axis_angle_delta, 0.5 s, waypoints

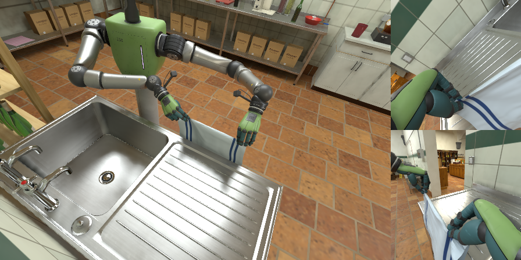R 373 389 452, -7 69 -72, 88 38 28, 0, tips 15 39 126, 24 48 125, 9 50 127, -10 43 56, -22 42 51. L 446 647 460, 24 3 -97, -93 30 -22, 0, tips 14 -35 125, 19 -48 125, 5 -47 126, -13 -47 121, -28 -49 110. Camera 980 527 1041, -68 -10 -73, -24 97 10

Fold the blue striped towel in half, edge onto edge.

right position: 9.5 -2.9 -4.9; rotation: -0.49 -0.39 -0.78 16.7; thumb: 0.2 2.1 -0.8; index: -0.3 -0.9 -0.4; middle: -0.3 -1.2 -0.6; ring: 0.0 -0.1 0.0; little: 0.0 0.0 0.0
left position: 9.8 -2.9 -4.9; rotation: 0.31 -0.93 -0.21 6.1; thumb: 0.3 -2.2 -0.8; index: 0.1 1.1 -0.4; middle: -0.1 0.5 -0.3; ring: 0.0 0.0 0.0; little: 0.1 -0.1 0.0
